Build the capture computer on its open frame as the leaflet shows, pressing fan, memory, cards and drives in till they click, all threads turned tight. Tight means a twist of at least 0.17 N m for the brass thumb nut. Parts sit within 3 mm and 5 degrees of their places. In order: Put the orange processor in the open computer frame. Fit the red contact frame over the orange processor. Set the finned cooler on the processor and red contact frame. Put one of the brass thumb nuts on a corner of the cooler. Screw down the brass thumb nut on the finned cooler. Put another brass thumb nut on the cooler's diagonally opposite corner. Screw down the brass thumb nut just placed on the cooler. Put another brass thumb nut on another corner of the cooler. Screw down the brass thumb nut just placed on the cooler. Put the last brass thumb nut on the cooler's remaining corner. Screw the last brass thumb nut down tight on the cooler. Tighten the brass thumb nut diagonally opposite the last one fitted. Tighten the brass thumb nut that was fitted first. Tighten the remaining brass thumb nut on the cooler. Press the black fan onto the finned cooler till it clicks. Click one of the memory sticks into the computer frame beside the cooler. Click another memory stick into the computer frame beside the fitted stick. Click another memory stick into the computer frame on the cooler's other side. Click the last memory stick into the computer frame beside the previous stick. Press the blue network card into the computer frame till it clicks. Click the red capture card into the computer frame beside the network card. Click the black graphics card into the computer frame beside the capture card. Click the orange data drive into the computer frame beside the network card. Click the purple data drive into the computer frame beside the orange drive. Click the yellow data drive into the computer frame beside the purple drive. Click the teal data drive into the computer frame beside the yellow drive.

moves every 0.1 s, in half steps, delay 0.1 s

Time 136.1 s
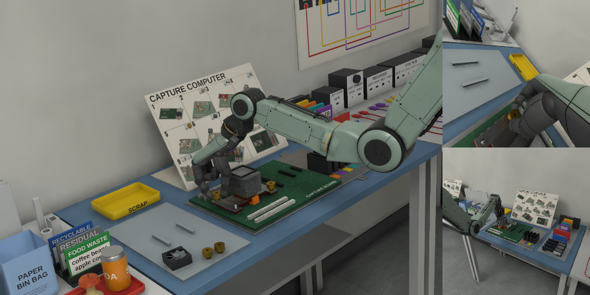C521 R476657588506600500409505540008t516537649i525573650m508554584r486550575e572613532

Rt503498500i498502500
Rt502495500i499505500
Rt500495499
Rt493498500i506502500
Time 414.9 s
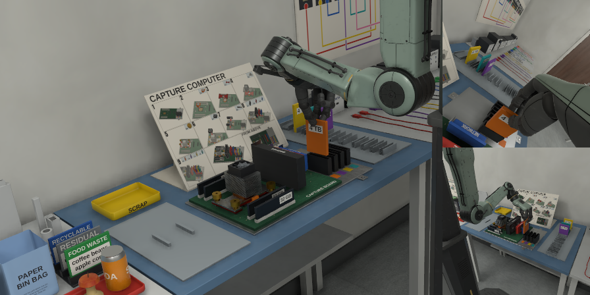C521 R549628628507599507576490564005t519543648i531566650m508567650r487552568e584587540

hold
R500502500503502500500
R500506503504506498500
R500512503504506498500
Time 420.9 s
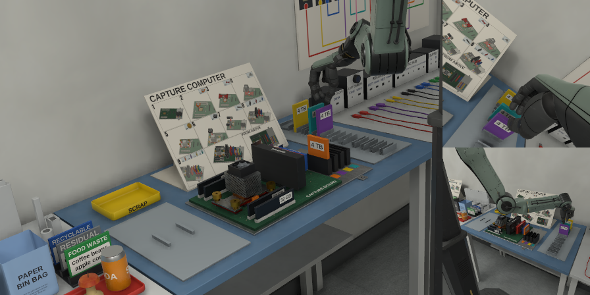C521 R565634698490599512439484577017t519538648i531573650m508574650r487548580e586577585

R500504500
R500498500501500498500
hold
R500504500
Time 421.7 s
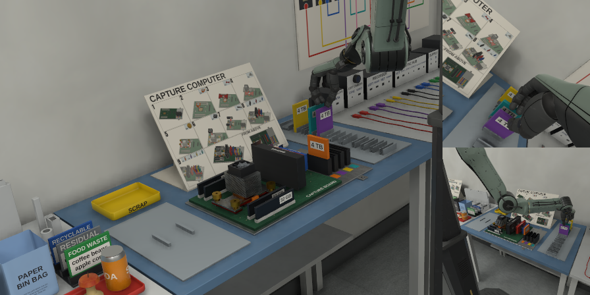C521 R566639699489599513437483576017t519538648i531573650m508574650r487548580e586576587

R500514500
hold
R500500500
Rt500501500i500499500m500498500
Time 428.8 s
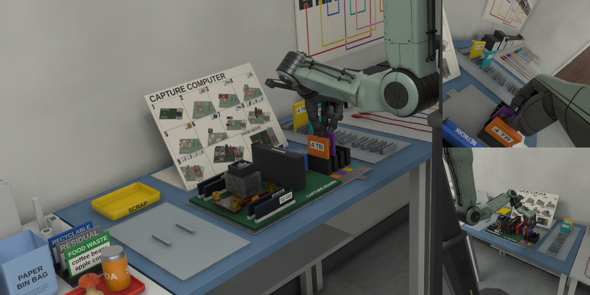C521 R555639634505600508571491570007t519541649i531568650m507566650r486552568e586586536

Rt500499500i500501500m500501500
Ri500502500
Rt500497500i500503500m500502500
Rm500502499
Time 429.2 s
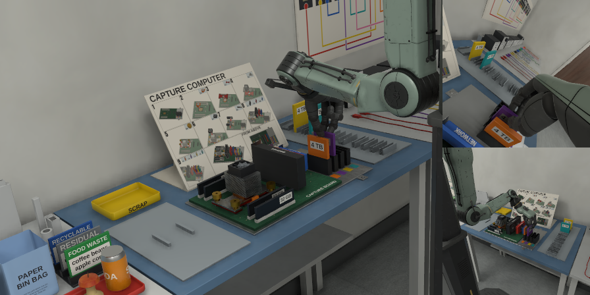C521 R555639634505600508571491570009t519541649i531570650m507568650r486552568e586586536

Ri500501500
R500500500t500496500
hold
R500498500
Rt500496501
R498496499
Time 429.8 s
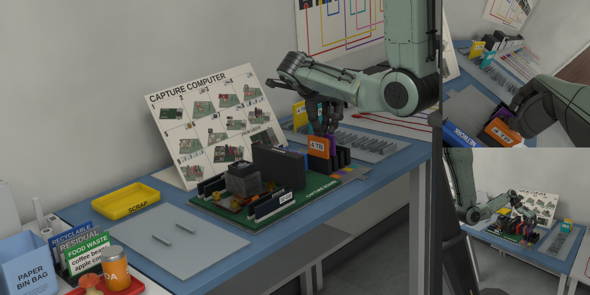C521 R555639634505600508571491570012t519540648i531571650m508570649r486552568e586586536

R497492497500504500500
R495488496497512500500t500496501
R495490496496514499500t500501501i500496500m501498501r501496512
R497494500t500505500i500495500m501497501
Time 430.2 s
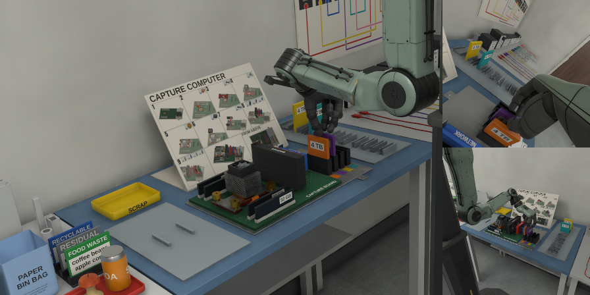C521 R554637633505600507575492566014t519537648i531571650m508570649r486552568e585586538

R499496502i500494500m500496500
Rt500506500i500494500m500495500
R501502498t500505500i500495500m500495500
R501504498t500504500
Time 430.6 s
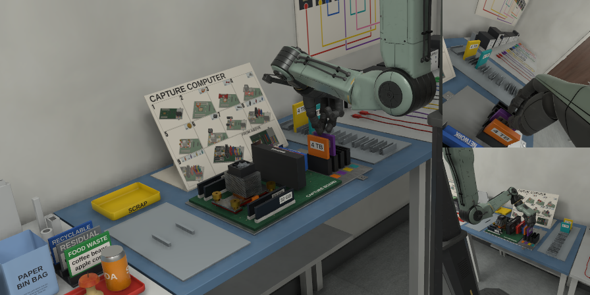C521 R554637633506600506576492565002t519544649i531564650m508565650r487548580e584587539

R500508500t500505500
R499512502t500505500
R500516500t500503499i499498499m500499500
R500522500t501508497i498495498m500497499r500501497
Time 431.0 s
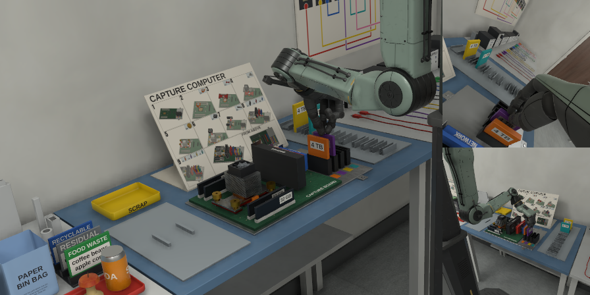C521 R554638633506600506576491565000t520548649i531562650m508561649r487548580e584586539

R498522499t501513495i498493497m499495498r500500496
Rt502515495m499495499
Rr500500497
Rr500500497
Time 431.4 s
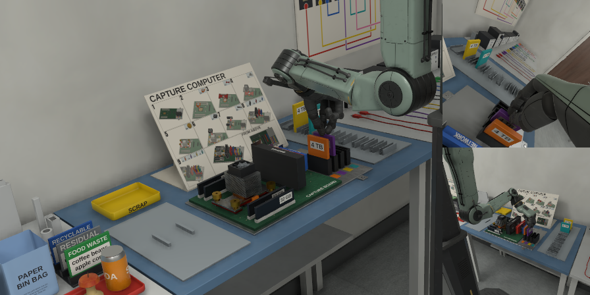C521 R555638634506600506576491565000t519550648i530560649m507560647r487548576e584586540

Rt502513495r500500497
R498514496r500501497
R500502497r500501497
R500492497r500501497
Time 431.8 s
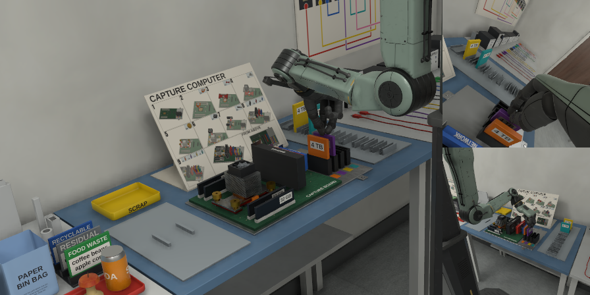C521 R554638634506600506576491565000t519551648i531560649m507560648r487549572e584587540

R500486497r500501497
R500484497
Rr500501498
Rr499501499
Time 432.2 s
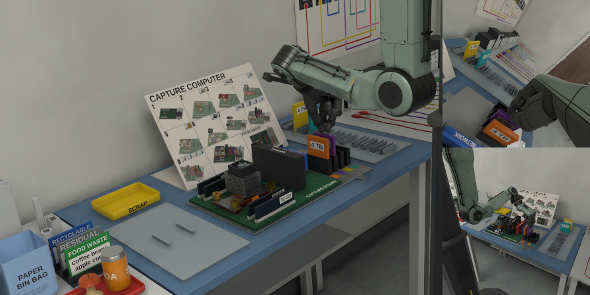C521 R554636633506600506576492565000t519550648i531560649m507560649r487550568e584587539

hold
hold
R500500516500492500500t501510496i499496498m500497498r500500501
R499498533501484498500t501501499i500503500m501504500r501499505
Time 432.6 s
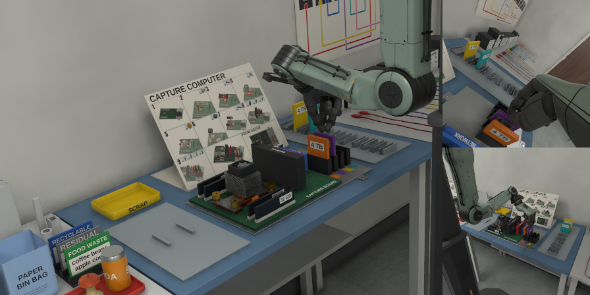C521 R554636634506600506575492565000t519550648i531560649m507560649r486551568e584587539

R497498547503476500500t500491500i501511501m501512501r501499506
R497498560503468500500t500488501i501514502m500514502r501497509
R497498566503466500500i500510500m500510501r500498508
R496496567503466500500
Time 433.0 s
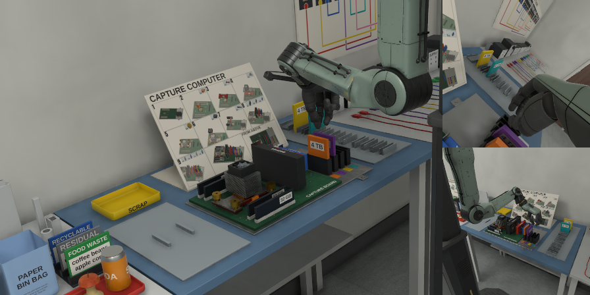C521 R554635645505600508560491579012t519541648i532572651m508572650r487549576e582587541

R496496567503464500500
R496498567504464501500
R496496570504464501500
R498496568504464501500
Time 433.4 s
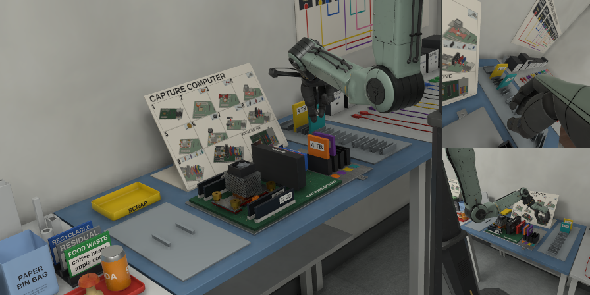C521 R553635660503599510537490592017t520538649i531574650m508574650r487548580e580587546

R495496569504464501500
R496498567503464500500
R496498567503464500500
R495496569504464501500
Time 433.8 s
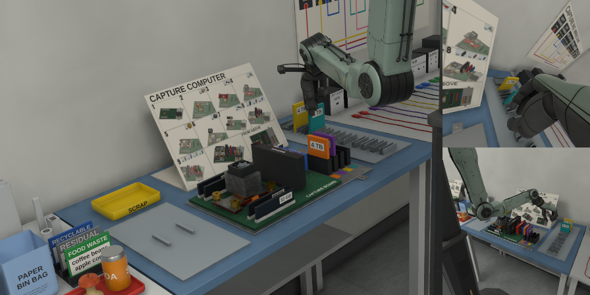C521 R552635675500599512511488599017t520538649i531574650m508574650r487548580e578586554

R496496570504464501500
R497496568503466500500
R497496568503466500500
R496496570503464503500
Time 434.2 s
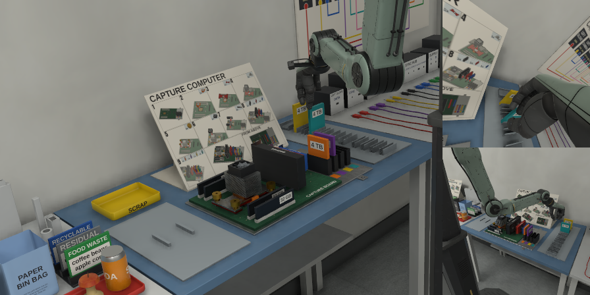C521 R551634690497599513484487598017t520538649i531574650m508574650r487548580e577583567

R496496570503464503500
R498496568503464500500
R496498567503464500500
R496496567502466501500
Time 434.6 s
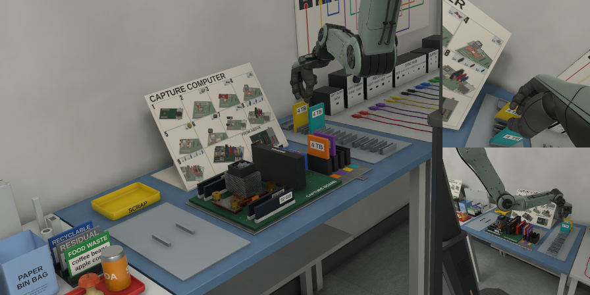C521 R550634705493599513458485589017t520538649i531574650m508574650r487548580e578577585

R497496560502470501500
R497498550503474500500
R499508533503482500500
R499516517502492501500
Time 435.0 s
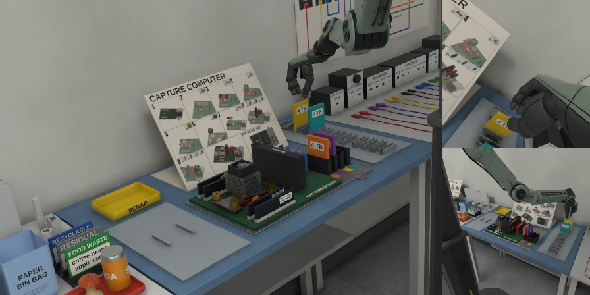C521 R549634718491599513439484578017t520538649i531574650m508574650r487548580e580566604

R499514504
hold
hold
R500516500500498500500
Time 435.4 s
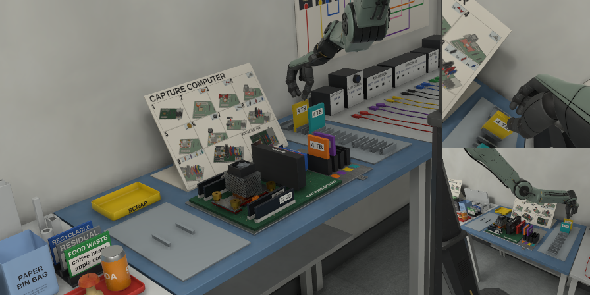C521 R549636719490599513438484577017t520538649i531574650m508574650r487548580e580562609

R499530502502496501500
R499532502
R500526500
R500514500
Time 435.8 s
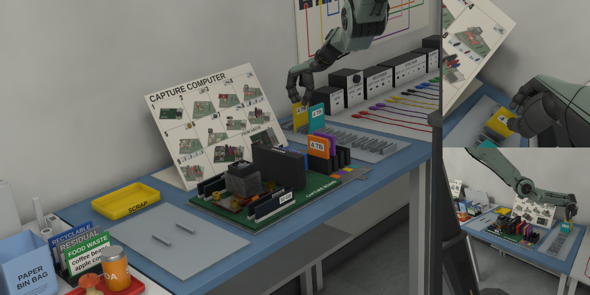C521 R549642719489599513437483576017t520538649i531574650m508574650r487548580e580559612

hold
hold
Rt500502500m500499500
Rt500505500i500496500m500495500
Rt500505500
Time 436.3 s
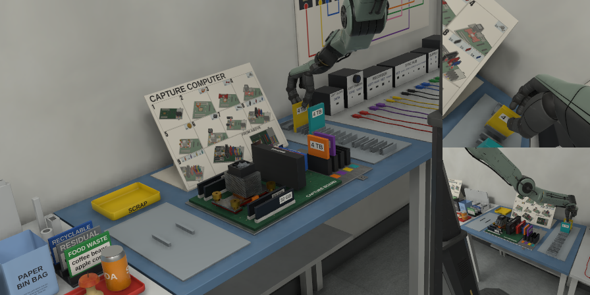C521 R549643719489599513437483576017t520538649i531574650m508574650r487548580e580558613

Rt500505500i500496500m500495500
Rt500504500i500496500m500495500
Rt500499500i500496500m500500499
Rt500502499i499500500m500499499
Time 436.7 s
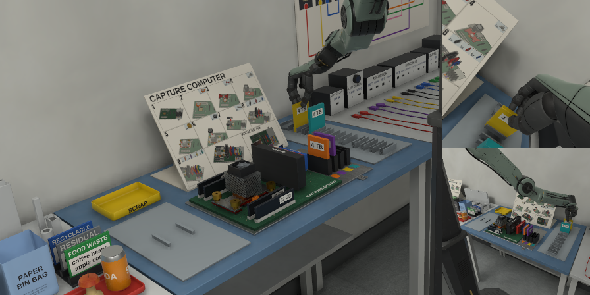C521 R549643719489599513437483576007t520543649i531570650m508569650r487548580e580558613

Rt500508497i499499499m500497498r500500499
Rt501514496i499497499m500494498r500500496
Rt502516495i499494498m499492497
Rr500500496
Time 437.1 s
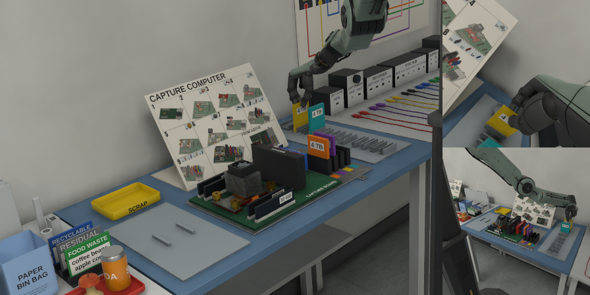C521 R549643719489599513437483576006t520544648i530569650m508569649r487548578e580558613

Ri499493497r500500497
Rr500500497
Rr500500497
Rt501514495i499494498r500501497
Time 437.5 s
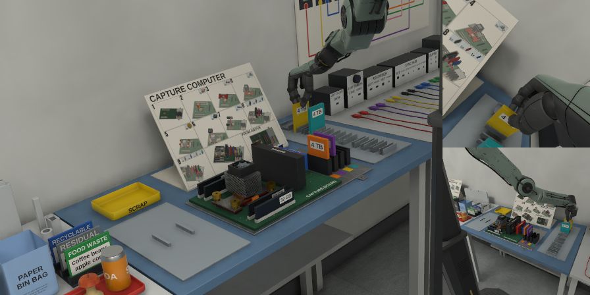C521 R549643719489599513437483576005t520545648i530569649m508568650r487548574e580558613

R500496500
R499480502497500497500r500501497
R499460502492500494500
R499436502494500495500
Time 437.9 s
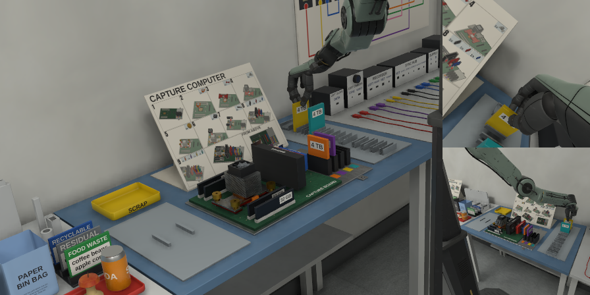C521 R549641719490599512437484576005t520545648i531569649m508568650r487549570e580559612

R498420499497500497500r500502498
R500408497
R501402496500502500500
R502410488499506502500
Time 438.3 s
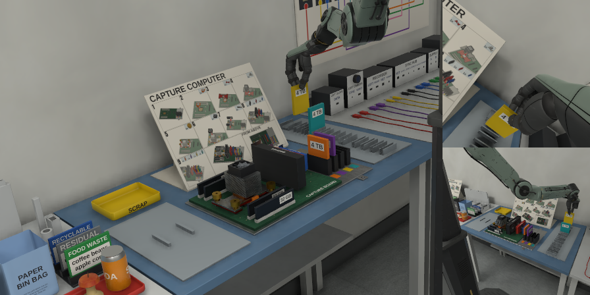C521 R549625719493599509436488576005t520545648i531569649m508568650r487551568e579562608

R501428477497512500500
R502456463498520499500
R504482449500528500500
R507504438499532502500
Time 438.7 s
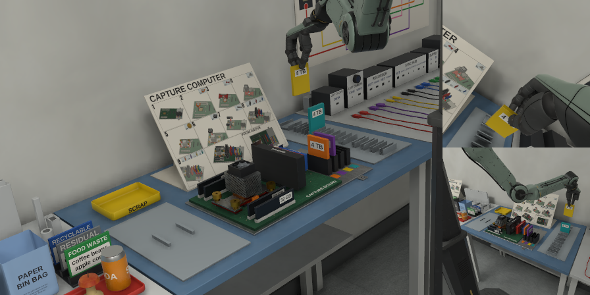C521 R550609714494599510444488582005t520545648i531569649m508568650r487552567e579568601

R507516435499534502500
R506524434498536499500
R507526435498536499500
R506524434500536500500
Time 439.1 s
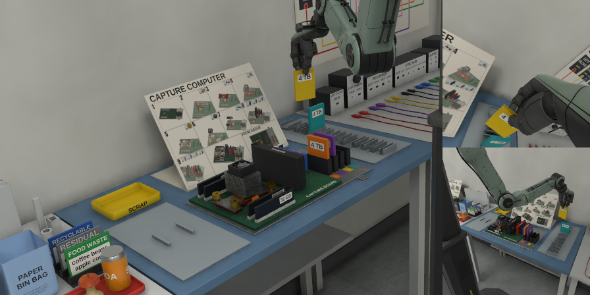C521 R552611700496599511468488594005t520545648i531569649m508568650r487552567e577578584

R507524433500536500500
R507524433498534499500
R507524435498534499500
R506524437498536499500
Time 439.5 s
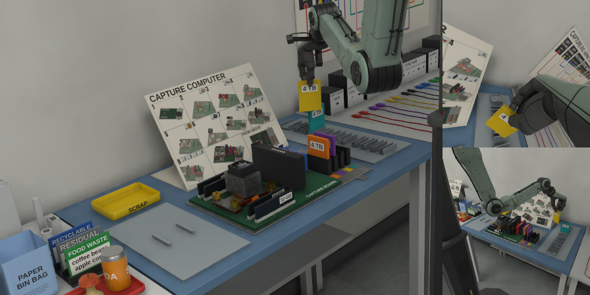C521 R553616686499599512494488599005t520545648i531569649m508568650r487552567e577583567

R507524435497536500500
R507524435497536500500
R507524435498536499500
R507522435498534499500t500513496m500492496
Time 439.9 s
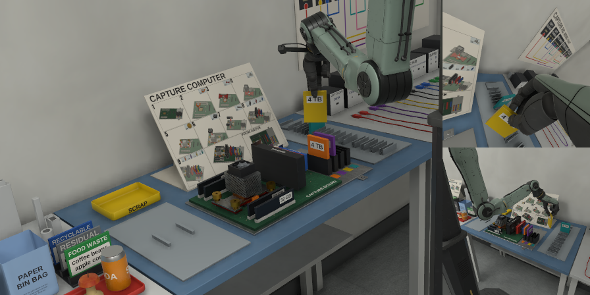C521 R555622671501599511522489597005t520545648i531569649m508568650r487552567e578586554

R507522435498534499500
R507518435497536500500
R506514434497536500500
R507506435497536500500
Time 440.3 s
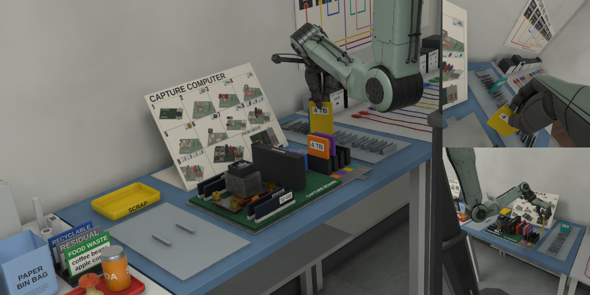C521 R557626657504599510547489587005t520544648i530569649m508568649r487552567e580587545

R507500435497536500500
R506496443497532500500
R506496450497528500500
R503506466497520500500
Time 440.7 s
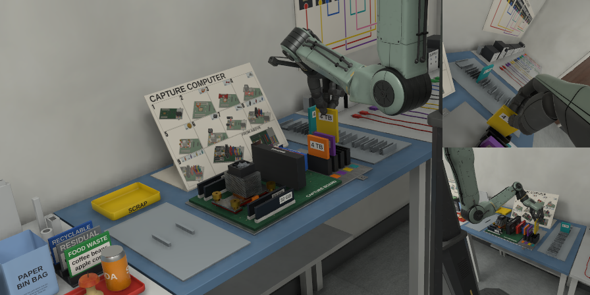C521 R559626643506599509569489572005t520544648i530569649m508568649r487552567e582587541

R501518480496510499500
R501516490496504499500
hold
R498502499
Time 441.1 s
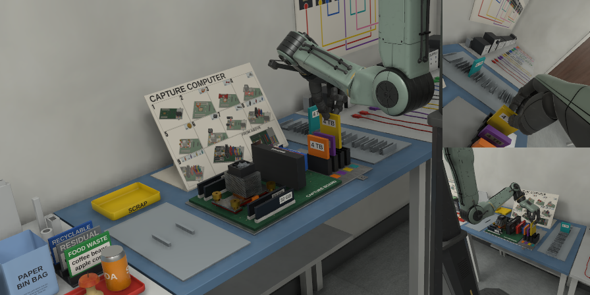C521 R560628637507599507576490564005t520544648i530569649m508568649r487552567e583587540

hold
hold
R500502503500498500500
R500506503500494503500
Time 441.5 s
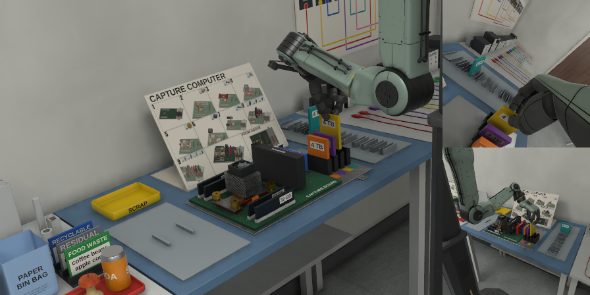C521 R560628637507600507576490565005t520544648i530569649m508568649r487552567e583587540

R502510501
R503512500499496502500
R502520501
R500528500
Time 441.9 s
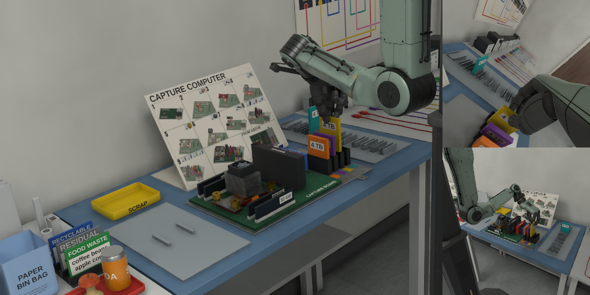C521 R560631638506600506573492567005t520544648i530569649m508568649r487552567e584587539

R500536500
R500540500
R500528500
hold
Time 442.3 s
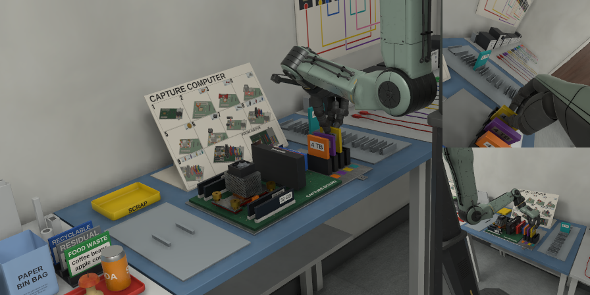C521 R560639638506600506573492567005t519544649i530569649m508568649r487552567e584586539

hold
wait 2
Rt500509497i500497499m500496498
Rt500501500i500499500m500499500
Rt500499500i500501500m500501500
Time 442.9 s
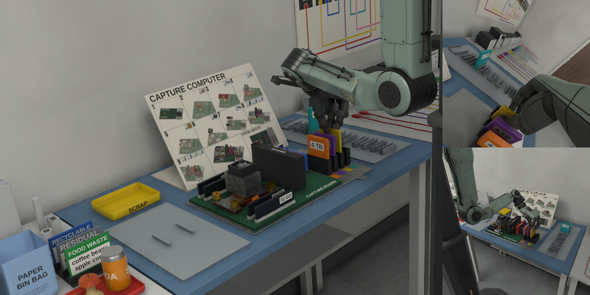C521 R560639638506600506573492567005t520544649i531569649m509568649r487552567e584586538

hold
R500500500t500499500i500501500m500501500
Rt500498500i500501500
Ri500502500m500501500
Rt500498500m500501499
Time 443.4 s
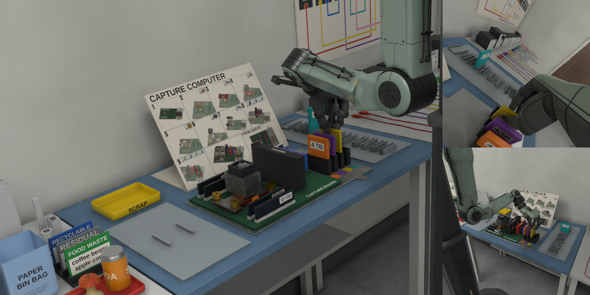C521 R560639638506600506573492567009t520543649i531571650m509570650r487552567e584586538

Rt500497500i499500500
Ri500499500
R500498500i500498499
R498496499t500497501i500499500
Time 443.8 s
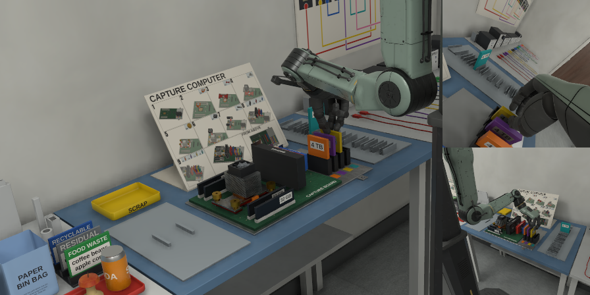C521 R560639638506600506573492567010t520542648i530571650m509571649r487552567e584586538

R498494499500502500500
R498490499500506500500t500497500
R498490499500506500500t500501500m500499501r500497513
R500492500500504500500t500505500i500496500m500497501
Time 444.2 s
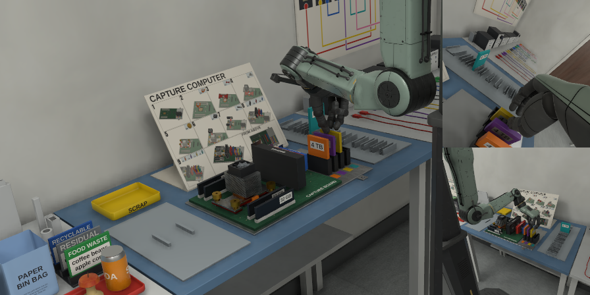C521 R560638638506600506575492565012t520540648i530571650m509571649r487551568e584587539

Rt500504500
Rt500504500i500496500m500495500
Rt500504500i500496500m500495500
R500502500i500496500m500495500
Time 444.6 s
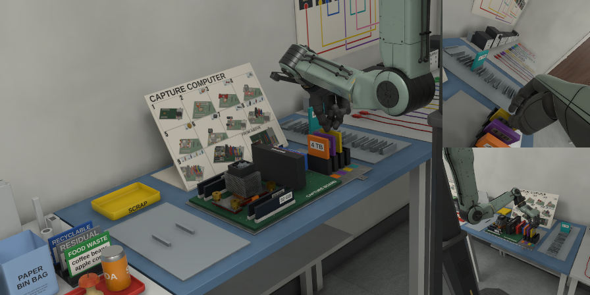C521 R560637638506600506576492565003t520545648i530566650m509566650r487549580e583587540

R500506500t500504500i500496500m500496500
R500512500t500501500i501500500m500499500
R500516500t500504499i500498499m499498499r500500499
R500518500t500505498m499497499r500500497
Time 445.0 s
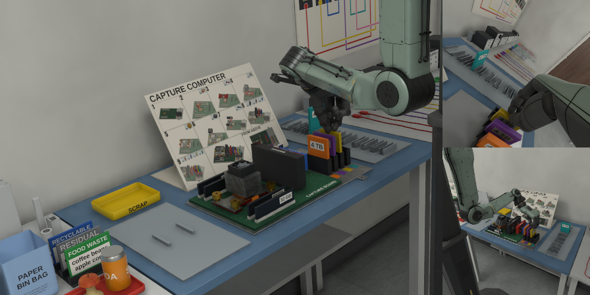C521 R560638638506600506576491565000t520548649i531563650m509563650r487549580e583587540

R500522497r500500496
R500520497m500497499r500500496
hold
hold
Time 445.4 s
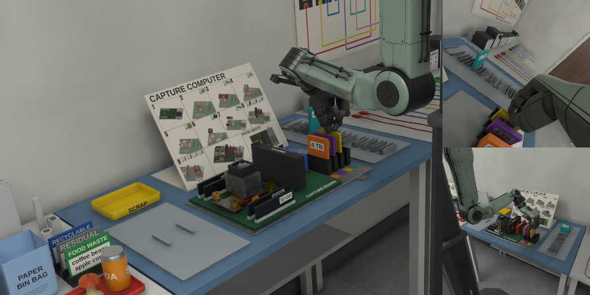C521 R560639638506600507576491565000t519549648i531562649m508563649r487549575e583586540

R500506497
R500494497
R501488498r500501499
R501484498t501504499i499498499
R501488498t501505498m500497498r500501498
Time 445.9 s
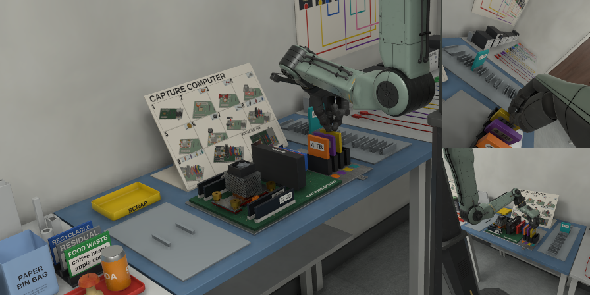C521 R560638638506600506576492565000t519550648i531563649m508562649r487549575e583587540

R500494500t501506498i499497499m500496498r500500498
Rt501507498r500500498
Rt501508498i499496499r500501498
R499500502500498500500m499496498
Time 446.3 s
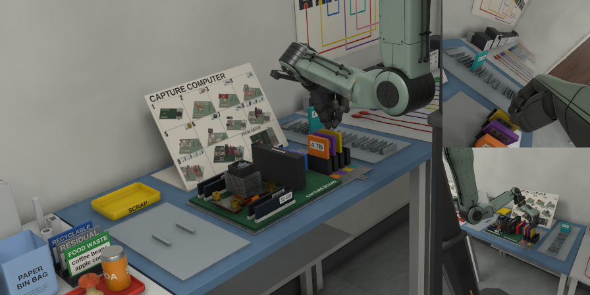C521 R560636638506600506576492565000t520550647i530562649m509562649r487550572e583587540

R499500510500492500500t501503498i500500499m499500499r500500501
R502498523501484498500t500494500i500507500m500507500r500498505
R500498537503476500500t500488501i501511501m500511501r500499507
R500498547503470500500m500510501r500499506
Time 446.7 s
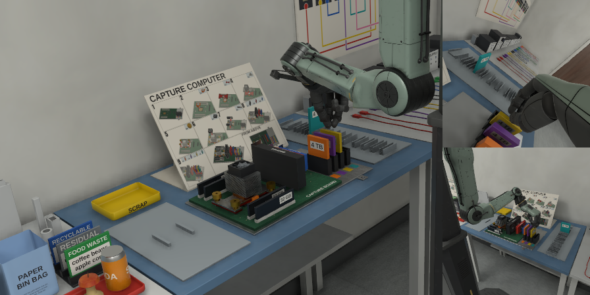C521 R560636640506600507572491569000t520550647i530564649m508564649r487550573e583587540

R500498552503466500500
R500498552502464501500t500497500i500502500
R500496552503464500500r500500501
R502496554504464501500
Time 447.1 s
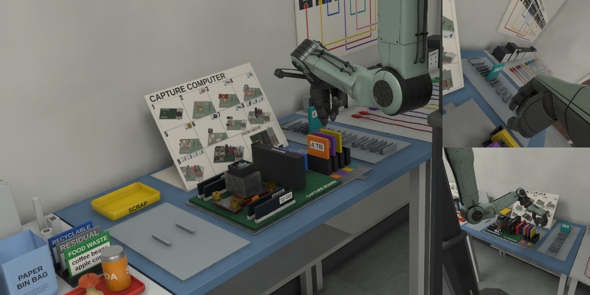C521 R560636651504600508552491585015t520539648i531573650m508574650r487549579e582587541

R501496555504464501500
R499498554503464500500
R500496552503464500500
R502496554504466501500
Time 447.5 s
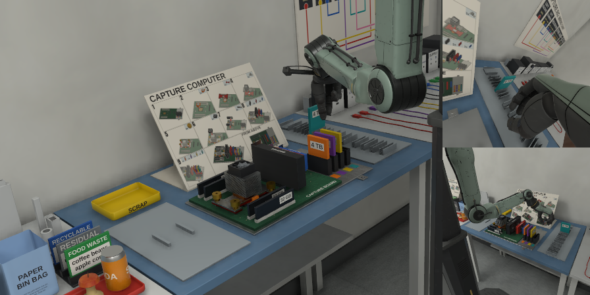C521 R560635663501599511527490596016t520538648i531574650m508574650r487549580e581587545

R502496554504466501500
R502498554503464500500
R501496555503464500500
R501496555503464500500
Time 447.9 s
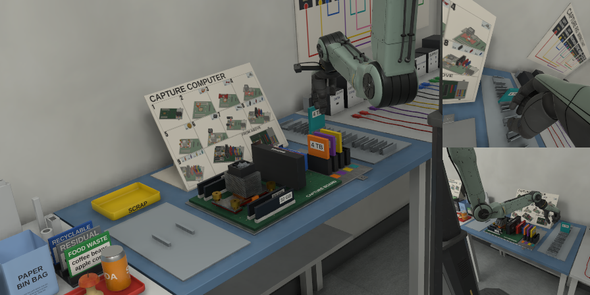C521 R560634675498599512500488599016t520538648i531574650m508574650r487549580e580586554

R502496554503466500500
R502498554504466501500
R500498552503464503500
R500496552502464501500
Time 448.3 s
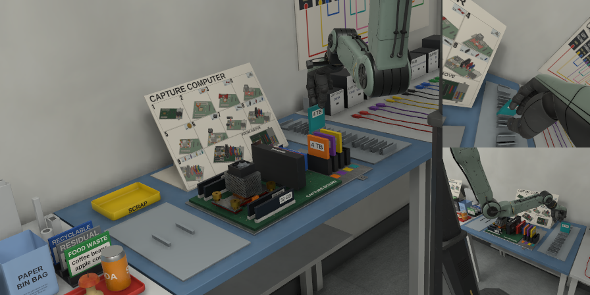C521 R560634687495599513474486595016t520538648i531574650m508574650r487549580e580584566

R502496554503466500500
R502498554503466500500
R500498547503468500500
R502498538503474500500
